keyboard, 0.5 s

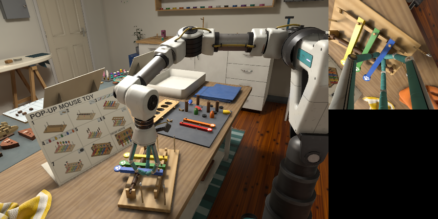R -87 536 599, -5 100 6, -12 5 -99, 10, tips 0 -18 200, 5 6 198, -7 5 198. Base. Camera 612, -2 44 90, 100 4 0

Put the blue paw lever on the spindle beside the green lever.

> f13 x10
